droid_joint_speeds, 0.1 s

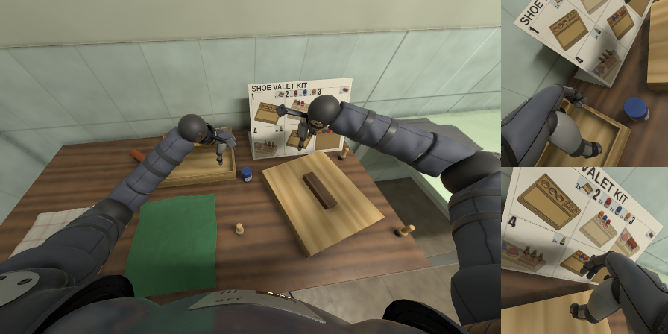R joints 77 38 -79 103 46 -84 73, 598 -150 154, 0 0 -100, 99 -17 0, 55, tips 15 12 124, 24 82 125, 6 82 125, -10 40 66, -22 39 59. L joints 39 30 -37 110 36 -85 24, 553 126 109, 1 0 -100, -93 38 -1, 73, tips 15 -2 125, 24 -90 125, 6 -91 125, -10 -40 66, -21 -39 59. Torso joints 680. Base. Head 4 52. Camera 125 5 584, 61 4 -79, 7 -100 0

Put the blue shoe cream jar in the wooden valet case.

[0.00, 0.00, 0.00, 0.00, 0.00, 0.00, 0.00, 0.43, 0.000, 0.000, 0.000, 0.000, 0.000, 0.000, 0.000, 0.000, 0.000, 0.000, 0.000, 0.000, 0.000, 0.000, 0.000, 0.05, -0.33, -0.30, 0.11, -0.22, -0.14, 0.15, 0.24, 0.000, 0.000, 0.000, 0.000, 0.000, 0.000, 0.000, 0.000, 0.000, 0.000, 0.000, 0.000, 0.000, 0.000, 0.000, 0.000, 0.000, 0.000, 0.00, 0.00, 0.00]
